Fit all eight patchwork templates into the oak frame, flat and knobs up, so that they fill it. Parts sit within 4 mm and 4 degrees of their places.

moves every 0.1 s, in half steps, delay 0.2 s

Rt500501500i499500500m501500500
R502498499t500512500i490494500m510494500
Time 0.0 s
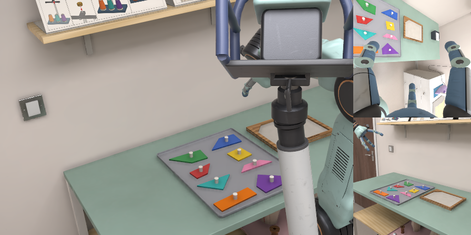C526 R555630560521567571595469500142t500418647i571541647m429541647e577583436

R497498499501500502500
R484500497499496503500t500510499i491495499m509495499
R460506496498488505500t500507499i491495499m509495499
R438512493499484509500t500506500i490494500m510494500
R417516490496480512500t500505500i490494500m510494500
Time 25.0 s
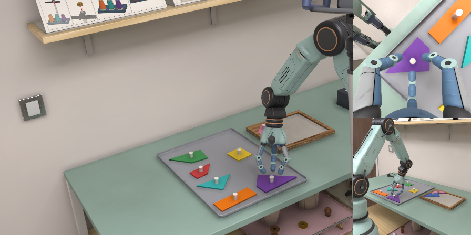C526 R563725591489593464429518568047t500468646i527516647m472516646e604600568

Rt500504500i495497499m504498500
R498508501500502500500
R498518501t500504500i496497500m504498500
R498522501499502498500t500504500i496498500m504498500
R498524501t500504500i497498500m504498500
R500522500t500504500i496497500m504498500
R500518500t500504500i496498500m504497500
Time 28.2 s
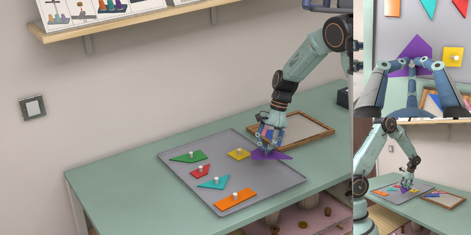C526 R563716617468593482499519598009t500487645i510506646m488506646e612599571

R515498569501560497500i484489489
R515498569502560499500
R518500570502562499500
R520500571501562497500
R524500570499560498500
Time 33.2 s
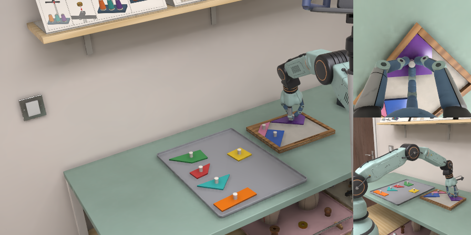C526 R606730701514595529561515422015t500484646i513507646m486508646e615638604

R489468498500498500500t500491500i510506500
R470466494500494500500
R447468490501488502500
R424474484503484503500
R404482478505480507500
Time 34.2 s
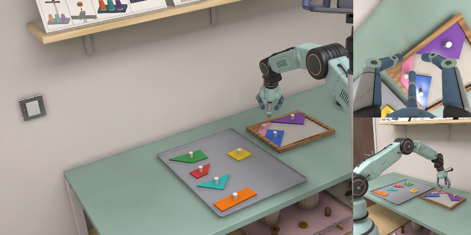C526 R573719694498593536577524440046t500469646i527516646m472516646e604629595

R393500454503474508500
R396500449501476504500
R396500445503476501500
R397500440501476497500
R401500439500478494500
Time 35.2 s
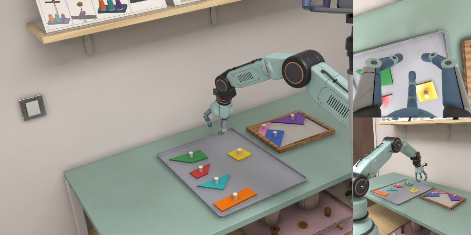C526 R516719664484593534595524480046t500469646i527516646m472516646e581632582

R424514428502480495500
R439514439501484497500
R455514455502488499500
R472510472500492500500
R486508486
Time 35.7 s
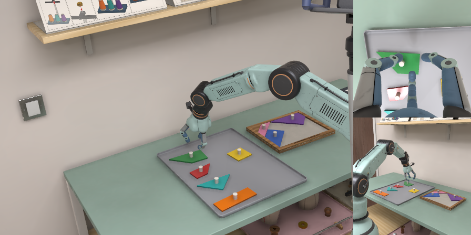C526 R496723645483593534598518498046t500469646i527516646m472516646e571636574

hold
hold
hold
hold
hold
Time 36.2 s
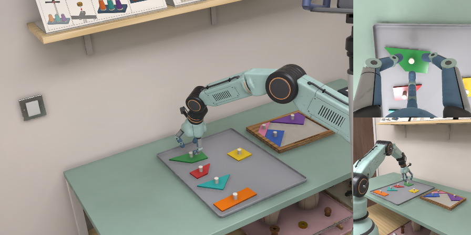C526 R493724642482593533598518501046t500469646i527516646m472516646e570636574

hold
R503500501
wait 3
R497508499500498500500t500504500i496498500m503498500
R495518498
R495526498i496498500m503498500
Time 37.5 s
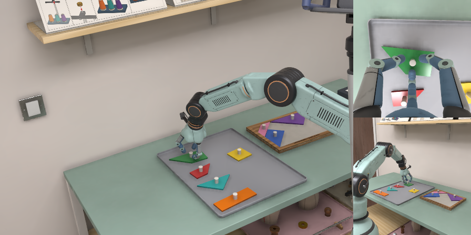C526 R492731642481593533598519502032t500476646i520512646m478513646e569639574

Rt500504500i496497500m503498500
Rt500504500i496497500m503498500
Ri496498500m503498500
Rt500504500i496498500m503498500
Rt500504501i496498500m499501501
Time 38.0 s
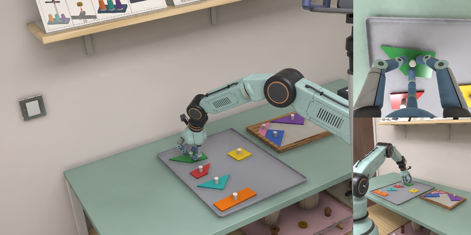C526 R492732642482593533598519502021t500482646i515509647m482510646e569640575

Rt500504501i496497500
Rt500505500i495497500
Rt500503498i495497497m506497498
Rt500505496i492495494m510494495
Rt500505496m511494495
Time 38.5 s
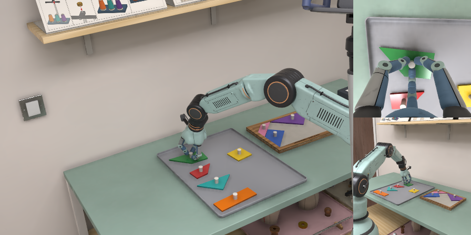C526 R492732642482593533598519502014t500487647i510506647m482510647e569640575

Rt500507497i491496495m511494495
Rt500508496i490496494m512493494
hold
hold
R500490500
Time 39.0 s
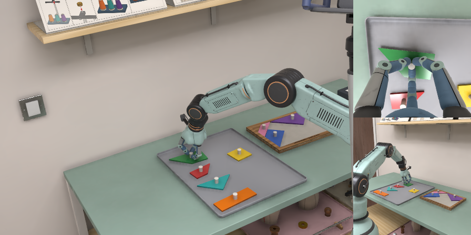C526 R492732642482593533598519502010t500488645i509504645m484509646e569640575

R500480500
R503466503
R512456508500498500500
R527450520500492500500
R546452532499488498500i490495495m513492493
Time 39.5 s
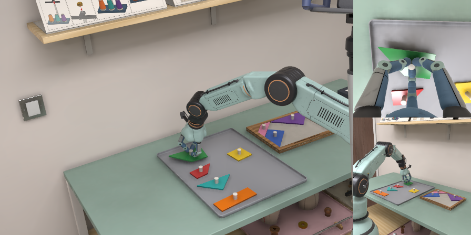C526 R493727642481593533598519502010t500489645i508504644m484509646e571636574

R569462547497484499500t500509495i489494493m515491491
R588474559497480499500t500510494i487493492m517490490
R600486563497478499500t500507497i492496496m513492494
R603494560497476499500t500506497
R606500557499476498500m513492493
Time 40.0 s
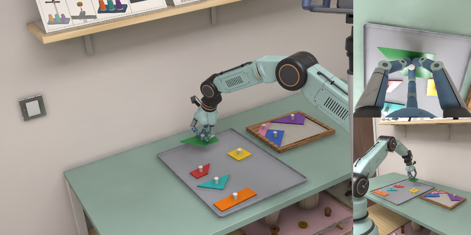C526 R510717654478593529597518516009t500489644i508504644m484509646e584625580

R609500551499476498500t500507496i491495494m514491492
R609500547499474498500t500507497i491496495m513492493
R608498543499474498500t500508496i490495494m514491491
R610500538499476498500t500509495i488494493m516490490
R614500537497476499500t500508496i490495495m515491491
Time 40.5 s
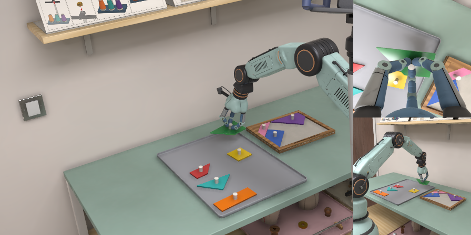C526 R540716668473594522591517538009t500489645i508504644m484509646e599620587

R612500531497474497500t500509495i489495493m516490490
R610502525499474496500t500511494i487494492m518489489
R612506520499474498500t500509495i489495493m516490490
R611510517499476498500t500510495i488495493m518489489
R606514514499478498500i489495494
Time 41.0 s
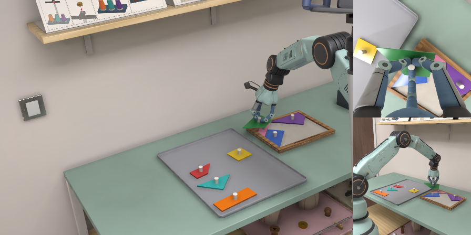C526 R571717676470594514580517558007t500490644i507503644m485508646e614619593

R600514510499478498500t500505498i495499498m513492493
R581514504501482497500
R563514502501486497500
R536510499499492498500i494498497
R515508501499496498500
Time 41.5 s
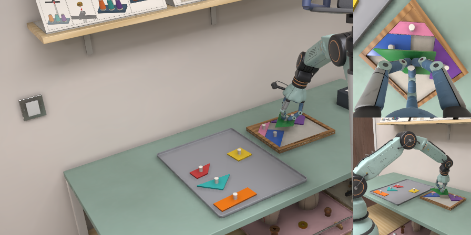C526 R596720678469595508567516572008t500490645i507503644m485508646e625621597

R506504500
hold
R500498500500500500500i494499497m513491492
hold
hold
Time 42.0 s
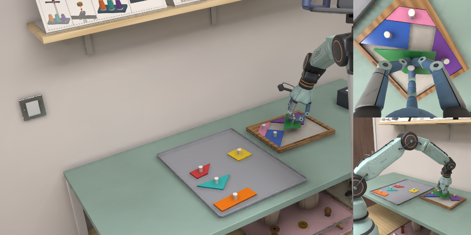C526 R600722678469595507565515574008t500489645i507503644m485508646e626621597

R500500500499500498500
R500500500499502496500
R498500501498502488500
R496500501495504481500
R496500501493506475500
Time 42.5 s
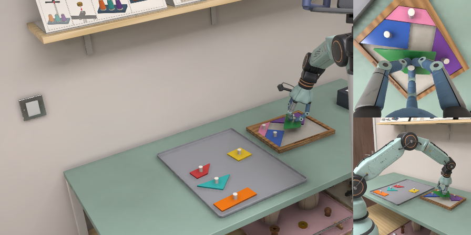C526 R600722678472596507566514574008t500489645i507503644m485508646e625622597

R496502501493506470500i494500498
R496504501493506470500
R497506503493506475500
R499506503496504484500
R500504500
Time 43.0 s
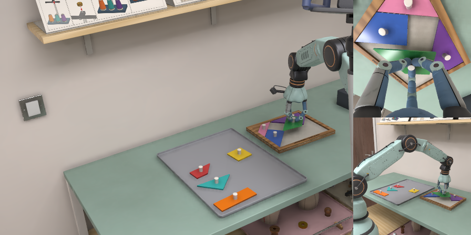C526 R600723679498600500572501569008t500490645i507504644m485508646e618628599

R499502498499500498500
Rm513490491
R500500500
hold
R500500500
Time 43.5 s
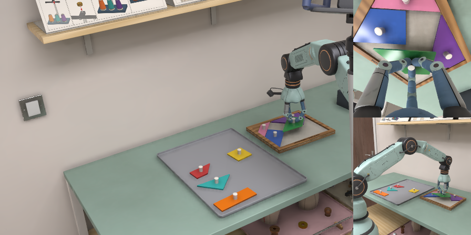C526 R600723679501600500573500569008t500489645i507504644m485508646e617629600

R500506500502498499500
R500512500502496499500
R500518500503496501500
R500520500
R500518500
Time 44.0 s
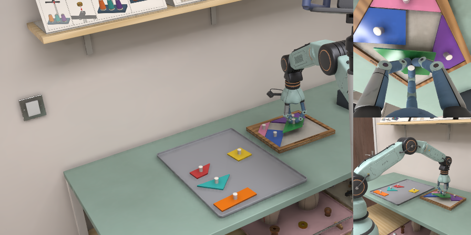C526 R600726679501600501571499570008t500489645i507504644m484508645e617629600

R500518500
R500514500
R500510500
R500508500
R501508502
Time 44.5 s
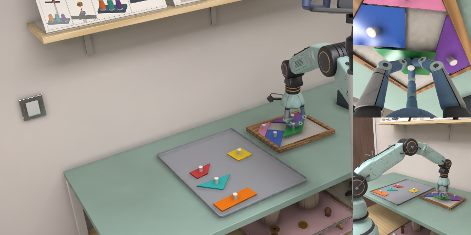C526 R600730679501600501571499570008t500489645i507504644m484508645e617631601

R499506503
R499504503
hold
Ri495499498m514491491
hold
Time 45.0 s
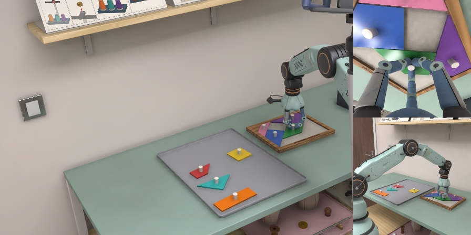C526 R600731679501600501571499570008t500489645i507504644m484508645e617632601

hold
Rt500503499i497499499m507495496
R500498500t500499500i499500500m500499500
Rt500498500i502501500m498501500
R500496500t500496500i504502500m497502500
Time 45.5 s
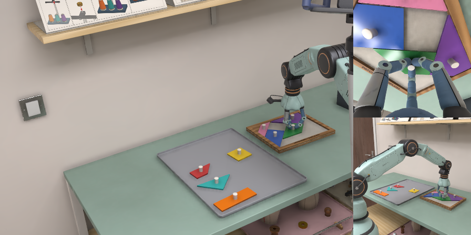C526 R600731679500600501571499570008t500489645i508504645m484508646e617632601

R500490500t500488501i513508501m491505500
R500482500t500481501i517510501m486509500
R496474500500496500500t500486501i514509501m491506500
R489466498501492502500m498502501
R472462493503482503500i504503501
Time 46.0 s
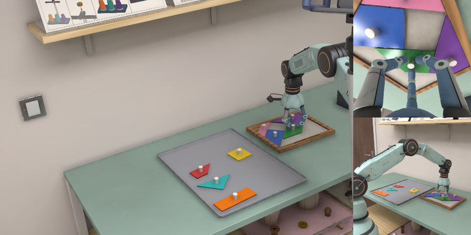C526 R600728679501600501570499571043t500471646i523513646m472516646e617630600

R455464487504468505500t500499500
R430472479510452505500
R412480471515440507500
R403490463522434507500
R403498461528432507500
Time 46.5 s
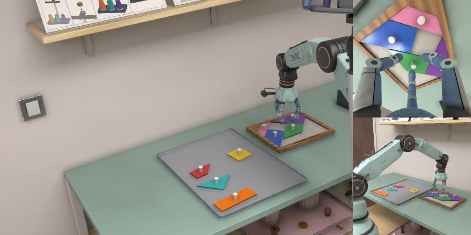C526 R587720676496600507546496588046t500469646i527516647m473515647e612622594

R403500457529432504500
R401500451530432500500
R402500449526432497500
R405500446523432494500
R409500444518434491500
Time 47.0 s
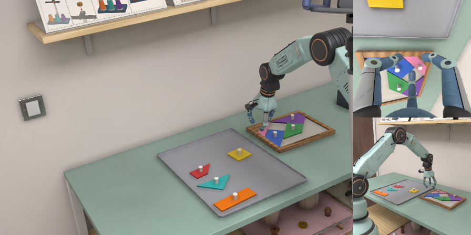C526 R560719665483595525485472595046t500469646i527516647m473515647e604613582

R410500442514434491500
R411500439505432492500
R412500436501430491500
R418502434497430492500
R419504430493430494500
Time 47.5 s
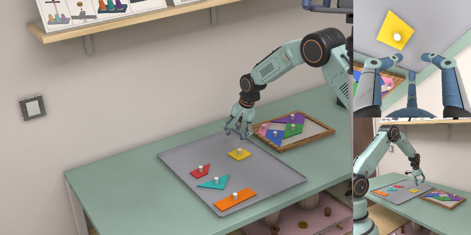C526 R534719649474594523429465562046t500469646i527516647m473515647e595612577

R420506427491428499500
R425512425491430503500
R432514425495432508500
R438516429500436511500
R451516442502448510500
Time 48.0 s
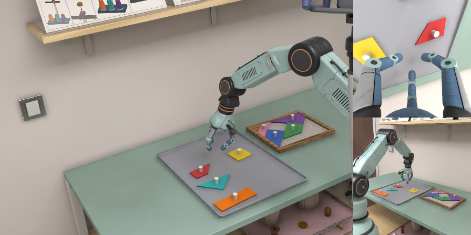C526 R510721626468595497405468500046t500469646i527516647m473515647e585619576

R463516452503462508500
R476512470502476506500
R489508487501488504500
hold
hold
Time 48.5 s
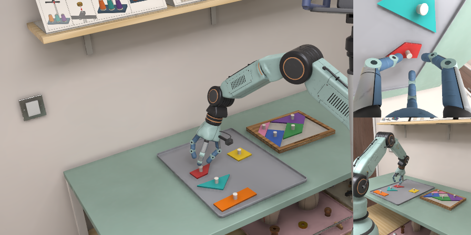C526 R501725615465593488412463470046t500469646i527516647m473515647e581622574

hold
R501508502t500504501i496497500m505497500
R501518504500502500500
R501524504t500505500i495497500m505497500
R503526503t500506500i495498500m506497500
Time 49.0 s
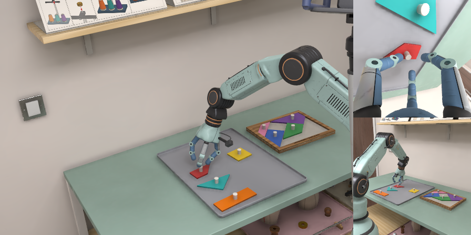C526 R501727616464593488412462470039t500472647i524514647m476513647e580623575

R501522502t500506500i495498500m505497500
R500516500t500506500i495497500m506497500
R500510500t500506500i495497500m506497500
R500506500t500506500i495497500m506497500
Rt500506500i495497500m506497500
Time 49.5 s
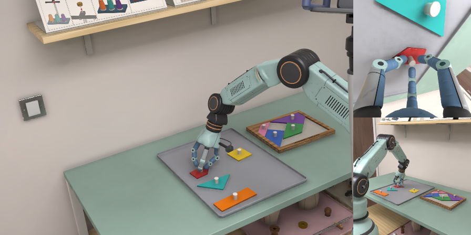C526 R502732616464593488412463470022t500481647i517510647m484509647e579626576

Rt500506500i495497500m506497500
Rt500506499i495497499m506496499
Rt500504498i495497497m506496496
Rt500509494i488493492m513492491
Rt500514492i481489488m519489487
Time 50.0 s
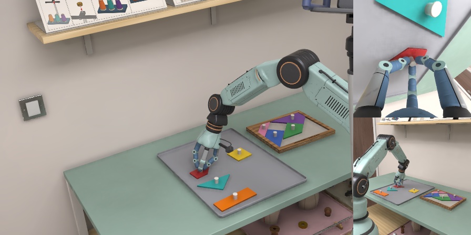C526 R502732616464593488412463470012t500486647i513508647m489507648e579626576

Rt500515492i481489488m519489487
hold
R500498500
R500490500
R500480500i481490488
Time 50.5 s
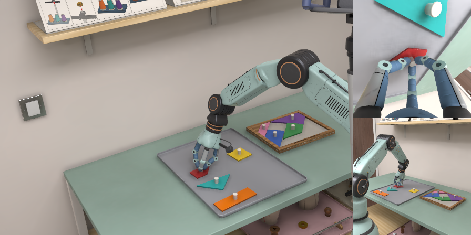C526 R501732616464593488412463470009t500487646i513507646m490506646e579626576

R503468501500504500500
R506456504500508500500
R515450512500516500500
R525450521499528498500
R535462530499540498500
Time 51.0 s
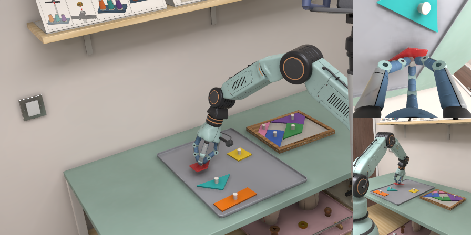C526 R504721618464593492410463479009t500487646i512507646m490506646e583620574

R545474535499550498500
R550486537500558500500
R553496540500562500500
R554500537499562498500
R556500537499562498500
